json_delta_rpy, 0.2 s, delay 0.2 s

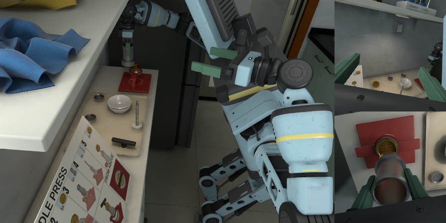R 568 -375 190, 0 0 -100, -8 100 0, 51. L 275 264 490, 89 -45 -7, -46 -89 -5, 110. Base. Camera 374 886 789, -2 -79 -61, -100 -3 7

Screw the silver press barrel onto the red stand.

{"right": {"position": {"x": -16.8, "y": -1.4, "z": -3.4}, "grip": 0.36}}
